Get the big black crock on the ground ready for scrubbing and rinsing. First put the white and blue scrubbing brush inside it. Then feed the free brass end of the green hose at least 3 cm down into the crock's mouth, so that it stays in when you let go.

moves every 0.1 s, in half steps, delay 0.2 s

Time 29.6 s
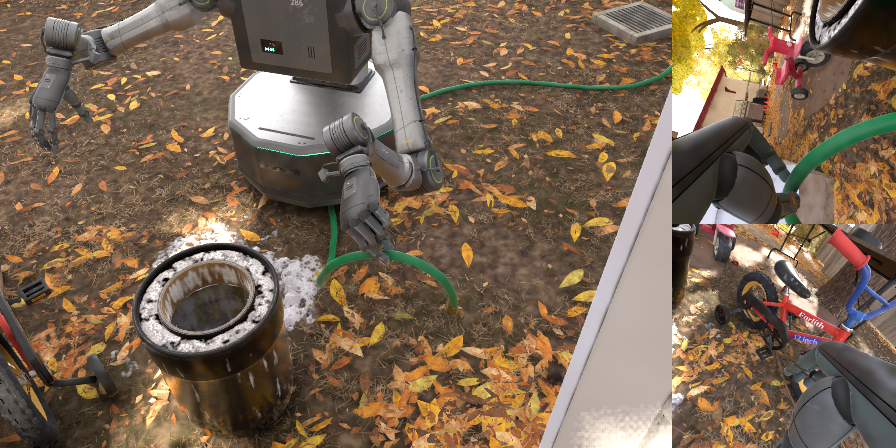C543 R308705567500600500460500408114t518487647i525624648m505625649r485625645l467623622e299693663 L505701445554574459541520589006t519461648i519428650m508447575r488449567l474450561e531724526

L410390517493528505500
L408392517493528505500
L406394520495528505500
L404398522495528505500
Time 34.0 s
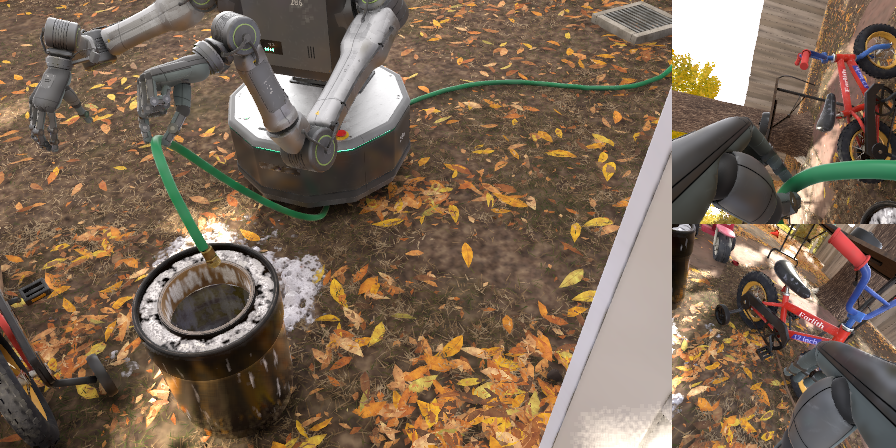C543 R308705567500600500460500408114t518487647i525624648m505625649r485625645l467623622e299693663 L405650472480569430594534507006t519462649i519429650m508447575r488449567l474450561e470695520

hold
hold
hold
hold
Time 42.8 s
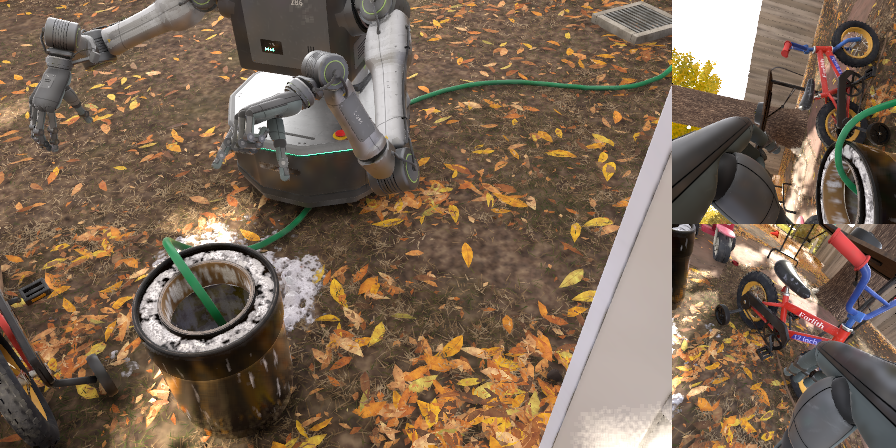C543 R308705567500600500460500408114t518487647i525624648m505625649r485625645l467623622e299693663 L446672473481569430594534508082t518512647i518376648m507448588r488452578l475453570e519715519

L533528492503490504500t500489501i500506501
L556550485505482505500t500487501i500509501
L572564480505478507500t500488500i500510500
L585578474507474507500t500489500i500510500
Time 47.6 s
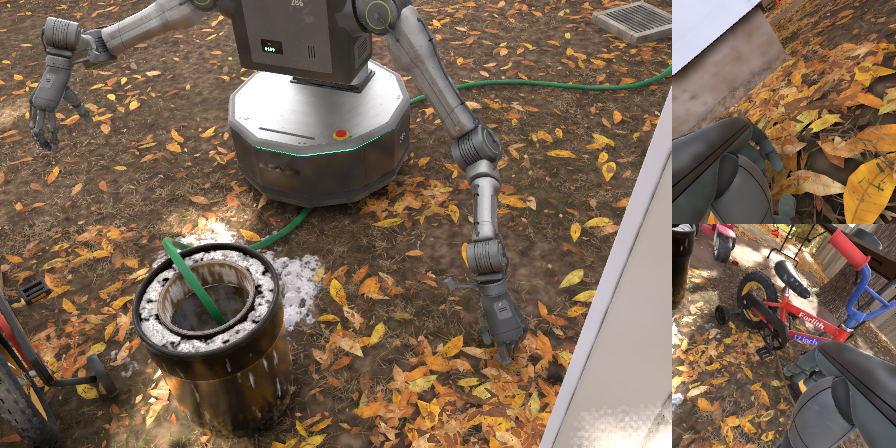C543 R308705567500600500460500408114t518487647i525624648m505625649r485625645l467623622e299693663 L573804447500600500468500595019t520470628i520418630m507448588r488452578l474453571e575730555

hold
R500498500 Lt501498500i500501501
Lt501495500i500504501
hold
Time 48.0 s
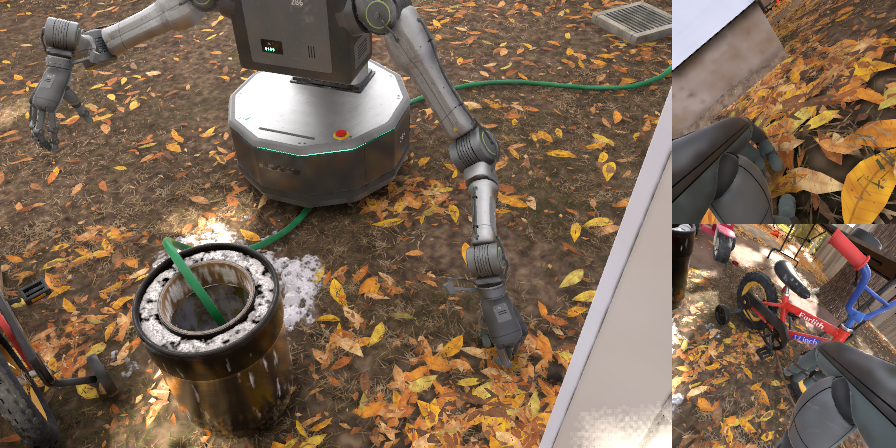C543 R308705567500600500460500408114t518487647i525624648m505625649r485625645l467623622e299693663 L574805447500600500468500595018t520470628i520419629m507448588r488452578l474453571e575731555

Lt500496500i500505500
Li501505500
Li501505500
Lt500498500i500505501
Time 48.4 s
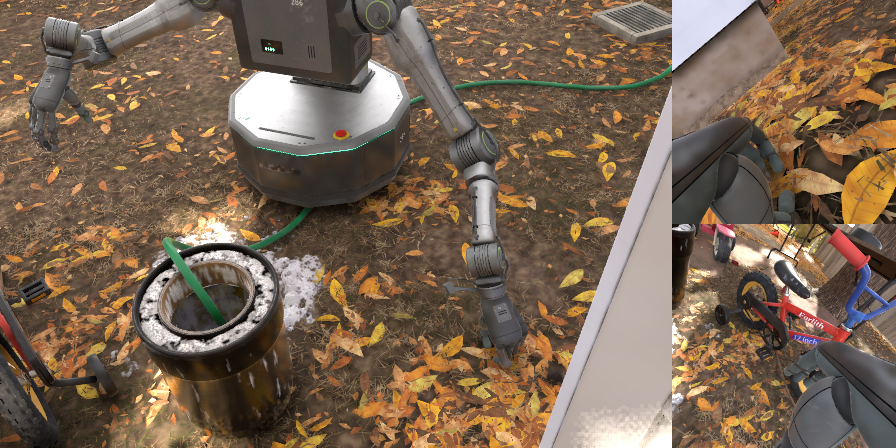C543 R308705567500600500460500408114t518487647i525624648m505625649r485625645l467623622e299693663 L574805447500600499468501595012t521465628i521423629m507448588r488452578l474453571e575731555

Lt500498500i500504501
Lt500497500i500505501
Lt500497500i501505500
Lt500501500i500501500
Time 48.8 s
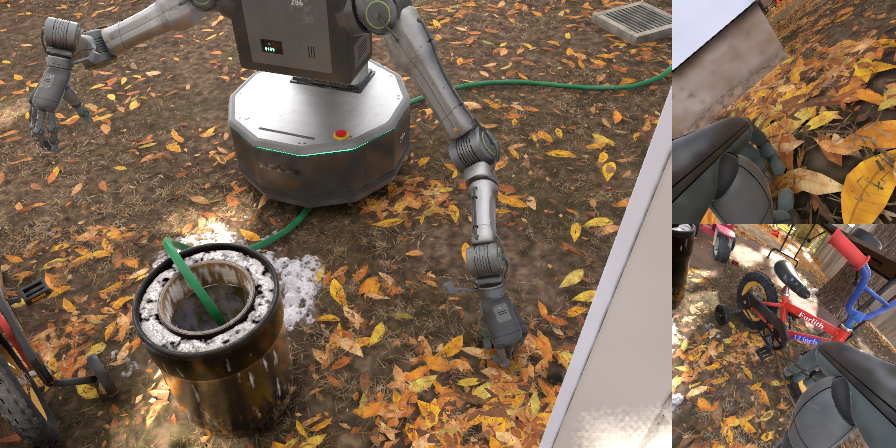C543 R308705567500600500460500408114t518487647i525624648m505625649r485625645l467623622e299693663 L573805447500600499468500595008t521463628i521427630m507448588r488452578l474453571e575730555

Lt500499499i500502499m500500499r500500499l501500499
Lt500498498i500503498m500500496r500500496l501500497
hold
Lt501497499i501504499m500500496r500500496l501500497
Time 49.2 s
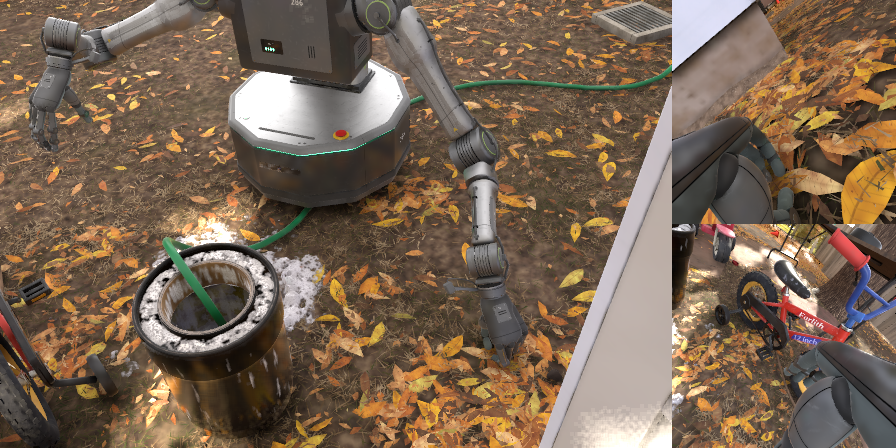C543 R308705567500600500460500408114t518487647i525624648m505625649r485625645l467623622e299693663 L573805447500600500468500595007t520463628i521428630m507448588r488452578l474453571e575730555

Lm500500496r500500497l501499497
Lm500500496r500500497
Lm500500496r500500497l500500497
Lm500500497r500499497l500500497
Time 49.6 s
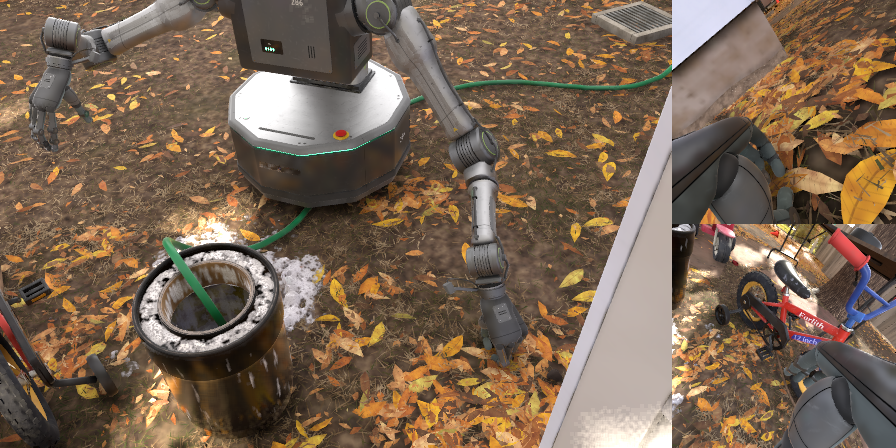C543 R308705567500600500460500408114t518487647i525624648m505625649r485625645l467623622e299693663 L573805447500600500468500595005t521462627i522429629m507448583r488452574l475453567e575731555

L501498504
L501490506m500499498r499499498l500499498
L501484508500498500500
L502480510500496500500i500502499r499498499l500499499
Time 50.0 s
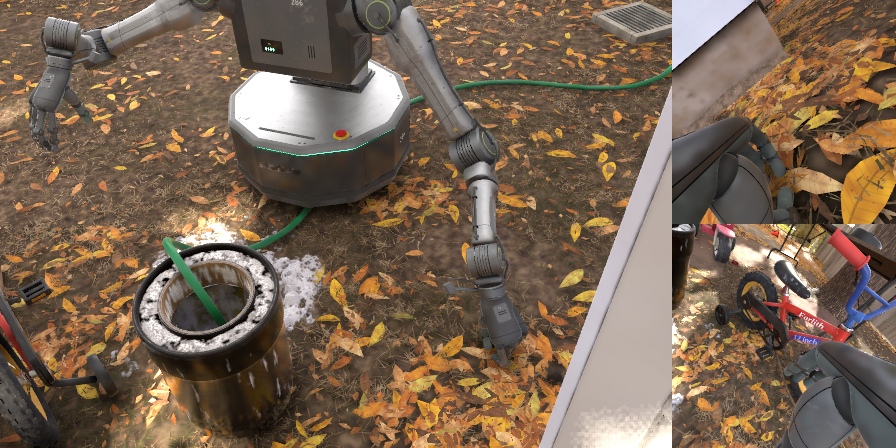C543 R308705567500600500460500408114t518487647i525624648m505625649r485625645l467623622e299693663 L573805447500600500468500595005t521462628i522429629m508448578r489451570l475452563e575730555

L502482512500490500500i500502500m500500501r500499500l500500501
L502484514500482500500m500500502r500499501
L501486516500472500500m500500503r500500502l501500502
L502488522500464500500l501500502
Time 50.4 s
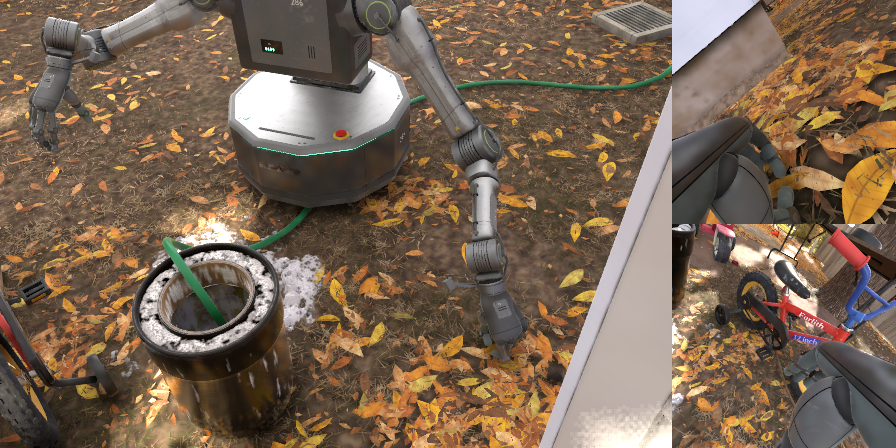C543 R308705567500600500460500408114t518487647i525624648m505625649r485625645l467623622e299693663 L574803449500600500466500594005t521462628i522430629m507447577r488450569l474451562e577730557

L501488528500458500500
L502490534500456500500t500497499i500503498
L502492536502454500500t500496499l500500499
L502496536502452500500i501504498m500500499r500500499
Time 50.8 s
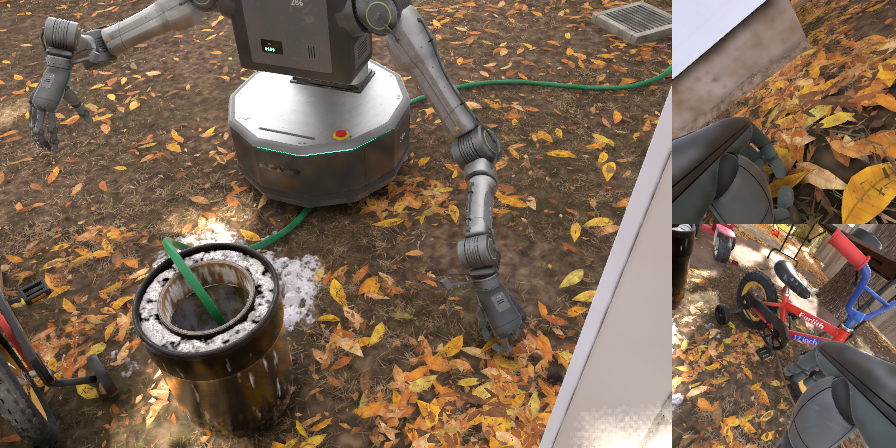C543 R308705567500600500460500408114t518487647i525624648m505625649r485625645l467623622e299693663 L574801452500600500449500586005t521462628i522430630m508447580r488450571l475452565e577732559

L502496534500452500500m500500498r500500498l500500498
L504498534500452500500m500500497
L503500532500452500500r500499498l501499499
L503504528502452500500
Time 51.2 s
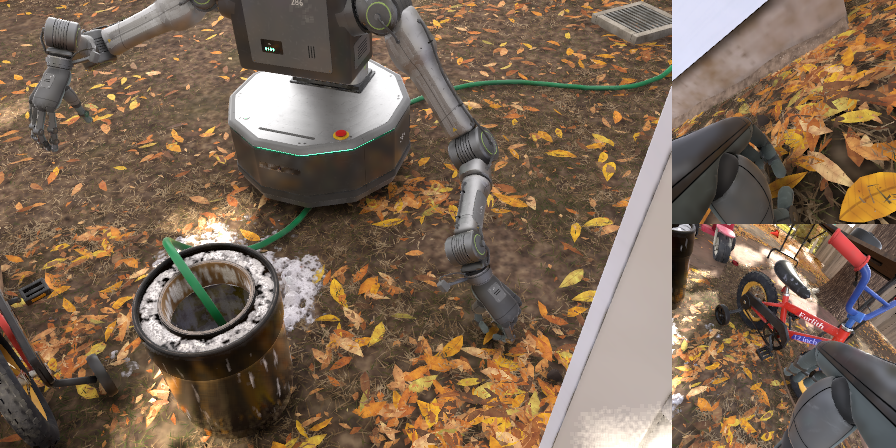C543 R308705567500600500460500408114t518487647i525624648m505625649r485625645l467623622e299693663 L575800458500600500427500569005t521461628i522430630m508447579r488450570l474452564e575734561

L500506522502454500500
L501506516502458500500
L500506510502466500500
L501504504500474500500
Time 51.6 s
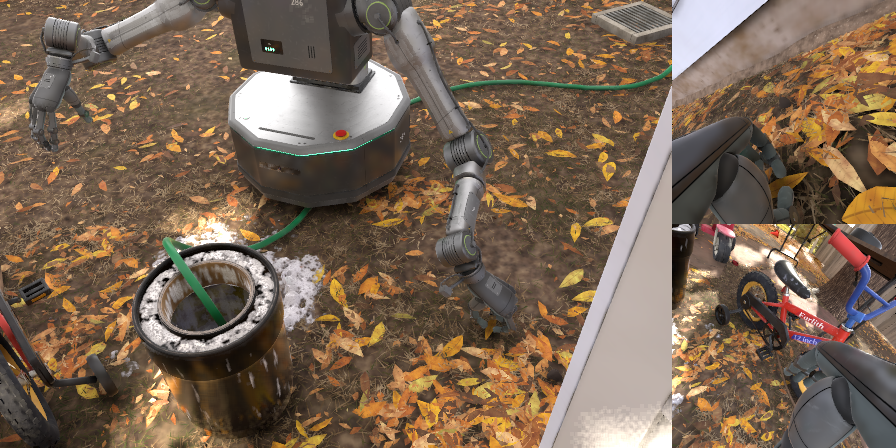C543 R308705567500600500460500408114t518487647i525624648m505625649r485625645l467623622e299693663 L575800463499600500411500546005t521462628i522430630m508447577r488449569l475451562e571736560

L500504502500482500500
hold
hold
L500498500502500498500
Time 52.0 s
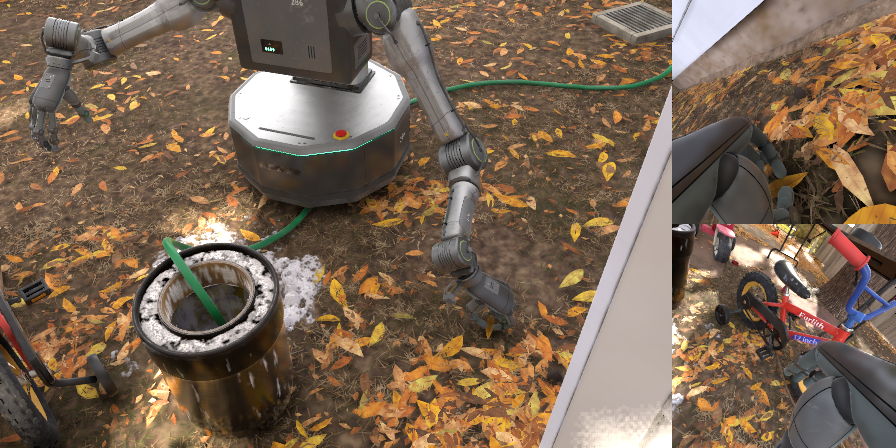C543 R308705567500600500460500408114t518487647i525624648m505625649r485625645l467623622e299693663 L575802465499600500405500530005t521462628i522430630m508447577r488449569l475451562e568736557

hold
hold
L500498500500500500500
hold
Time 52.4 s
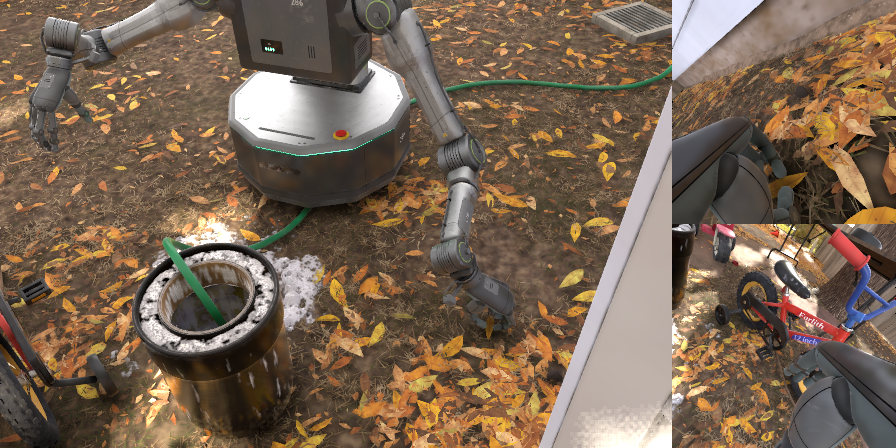C543 R308705567500600500460500408114t518487647i525624648m505625649r485625645l467623622e299693663 L575802465500600500404500528005t521462628i522430630m508447577r488449569l475451562e567736556

hold
hold
hold
hold
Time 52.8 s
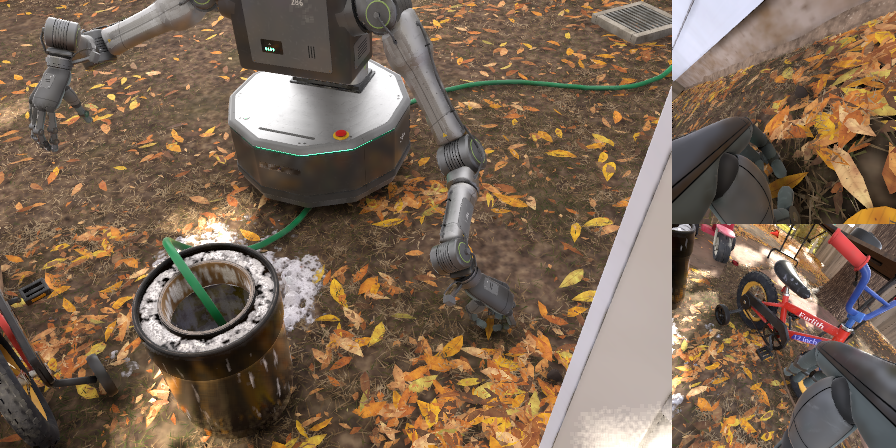C543 R308705567500600500460500408114t518487647i525624648m505625649r485625645l467623622e299693663 L575802465500600500404500528005t521462628i522430630m508447577r488449569l475451562e567736556

L500504500
L500510500
L500516500
L500516500i500503499
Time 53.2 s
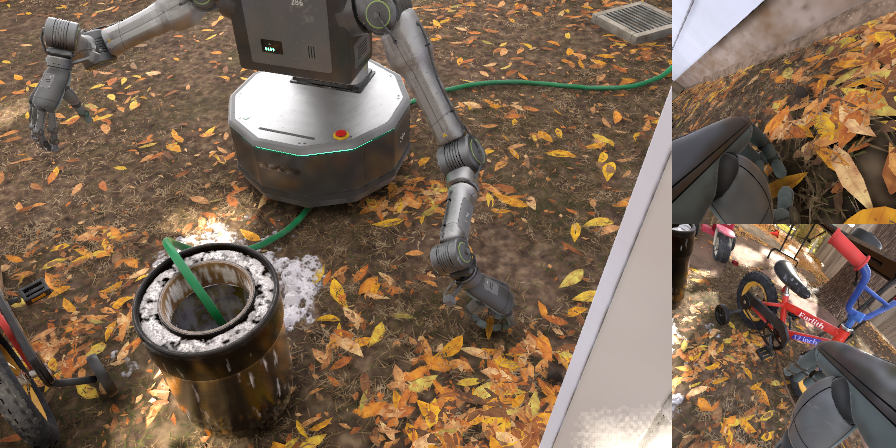C543 R308705567500600500460500408114t518487647i525624648m505625649r485625645l467623622e299693663 L575802465500600500404500528005t521462628i522430630m508447577r488449569l475451562e567736556

Lt500499500i500501500
L498506500t500501500i500499500
hold
Lt500502500
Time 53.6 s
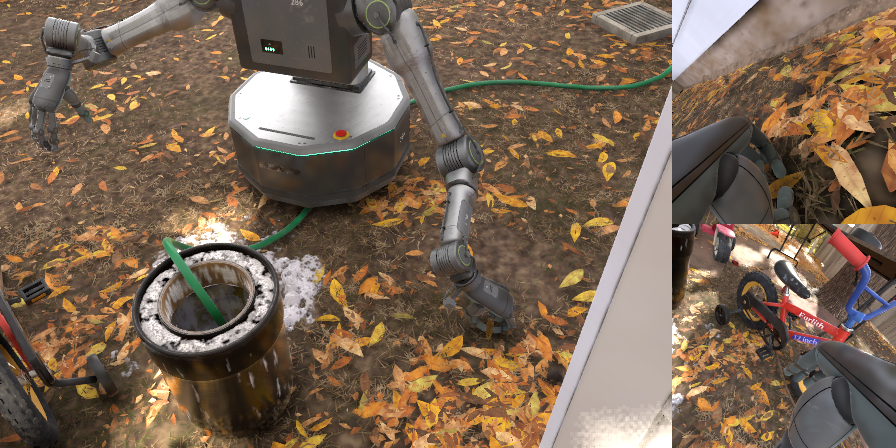C543 R308705567500600500460500408114t518487647i525624648m505625649r485625645l467623622e299693663 L575804464500600500404500529005t521461628i522430630m508447577r488449569l475451562e566737556

Lt500502500i500498500
Lt500504500i499496500
Lt500507501i499491500m500501503r500501502l500501502
Lt499507501i498488500m500501507r500502505l500502505
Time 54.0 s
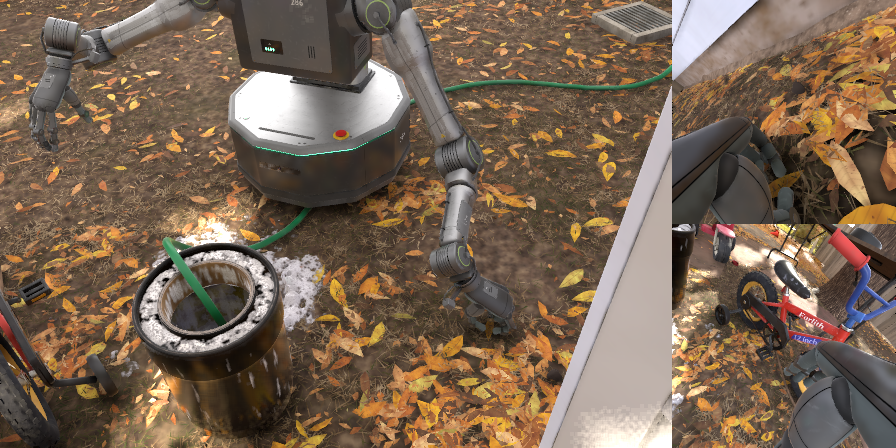C543 R308705567500600500460500408114t518487647i525624648m505625649r485625645l467623622e299693663 L575805464500600500404500528007t521463628i522429630m508447577r488449569l475451562e566737556

Lt499503500i498489500m500500507r500500505l500501504
Li499492500m500500507r500500504l500500504
Li499496500m500500505r500500502l500500502
Lt500498499i500501500r500502504l501501503
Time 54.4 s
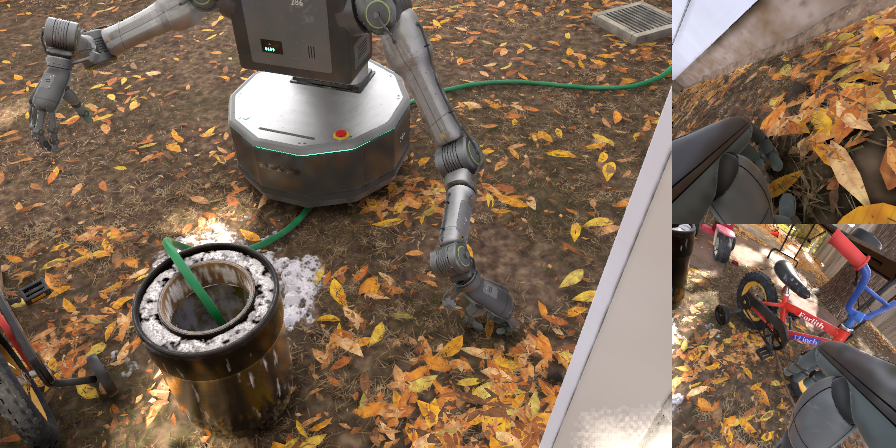C543 R308705567500600500460500408114t518487647i525624648m505625649r485625645l467623622e299693663 L575805464500600500404500528019t520470628i520416629m508448584r488450574l474452567e566737556

Lt501496499i501506500m500500498r500501501l501501500
Li501506499m500500496r500500497l501499497
Lr500500497l501500497
Lm500500496r500500497l501499497
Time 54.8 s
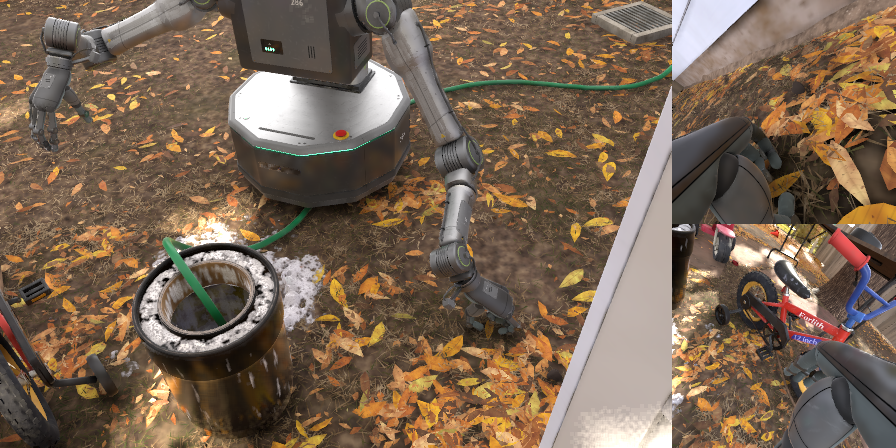C543 R308705567500600500460500408114t518487647i525624648m505625649r485625645l467623622e299693663 L575805465500600500404500528017t520468627i520416629m508448587r488452577l475453569e566737556

Li500501500m500500496r500499497l500500497
Lt499504501i499499502m500500505r500500505l500502503
Ll500502504
Li500499501
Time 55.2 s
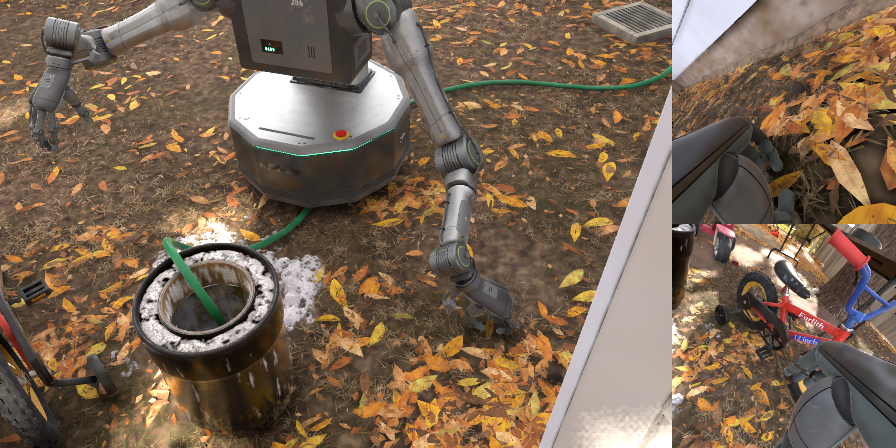C543 R308705567500600500460500408114t518487647i525624648m505625649r485625645l467623622e299693663 L575805465500600500404500528013t521465627i521420628m508448582r488451572l475452565e566737556

Ll500500502
Li500499500
L500488500l500499502
L500466500
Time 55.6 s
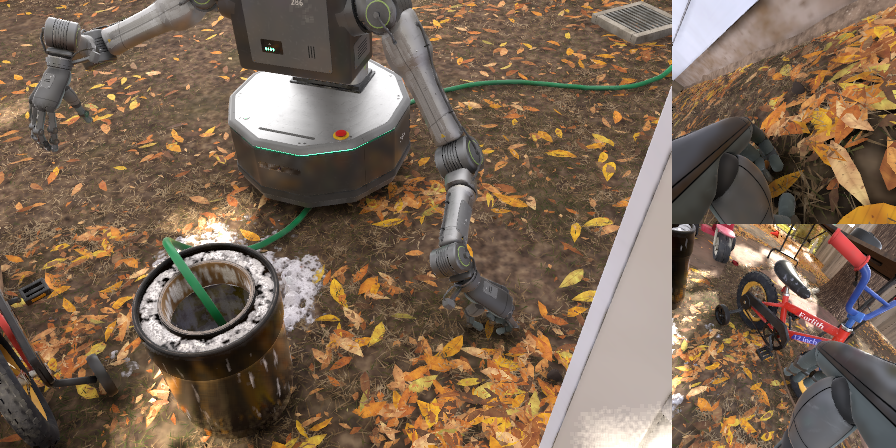C543 R308705567500600500460500408114t518487647i525624648m505625649r485625645l467623622e299693663 L575805465500600500404500528017t520469628i520420629m508449588r488452578l475454569e566737556

L500438502496504499500t500503500i499496500
L499416504489508496500t500507501i499493500
L497402509482516489500t499508501i499493500
L494396513475522484500t499505500
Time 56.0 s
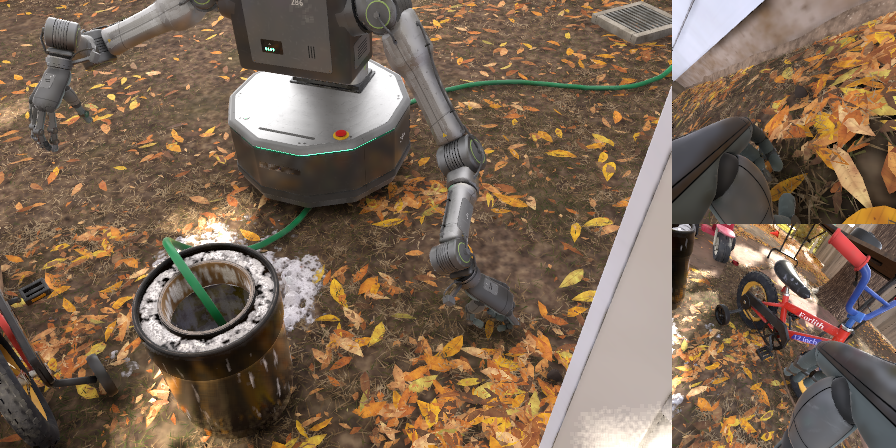C543 R308705567500600500460500408114t518487647i525624648m505625649r485625645l467623622e299693663 L575800465500600500404500529018t520470628i520418629m508448588r488452578l474453571e568736556

L493398517473528482500
L493400519470530481500
L491402522468530481500
L490406524468530479500
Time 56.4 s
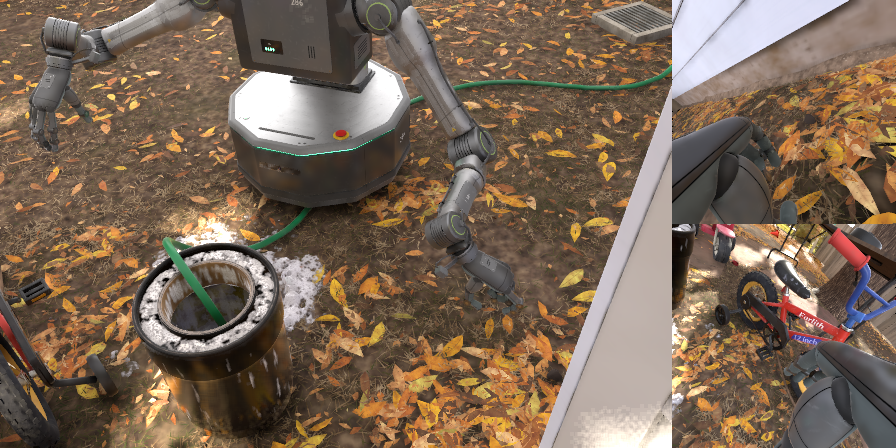C543 R308705567500600500460500408114t518487647i525624648m505625649r485625645l467623622e299693663 L575784466507599487409512539029t519477628i519411629m508448588r488452578l474453571e576735564

L492412526468530481500
L492422526471528483500
L494434523475524484500
L493450519480518487500
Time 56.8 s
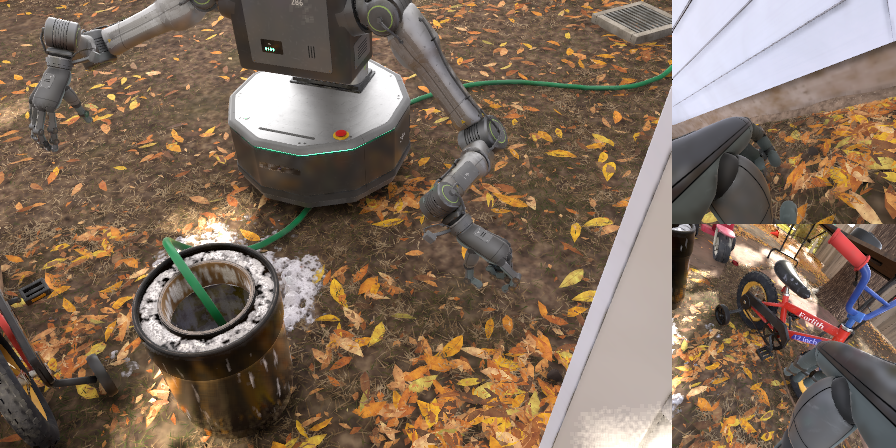C543 R308705567500600500460500408114t518487647i525624648m505625649r485625645l467623622e299693663 L573768469515593468419530550029t519477628i519411629m508448588r488452578l474453571e585734575

L494466513487512492500
hold
hold
hold
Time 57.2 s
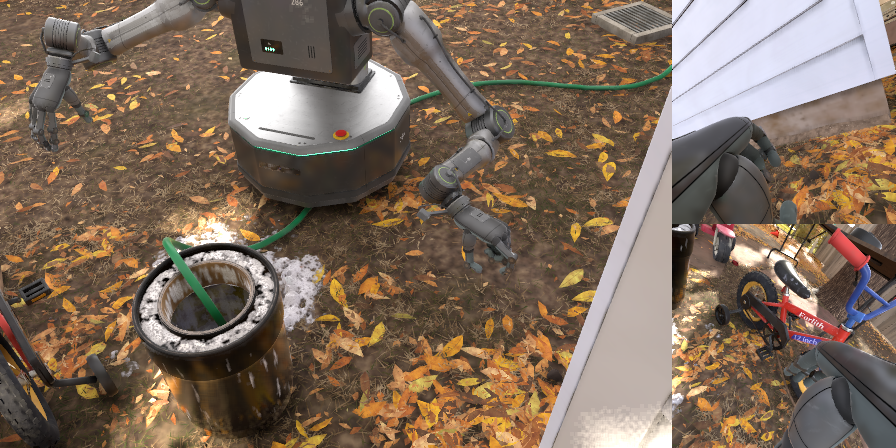C543 R308705567500600500460500408114t518487647i525624648m505625649r485625645l467623622e299693663 L572758472517587454428543554029t519477628i519411629m508448588r488452578l474453571e591733583

hold
hold
hold
L502500502
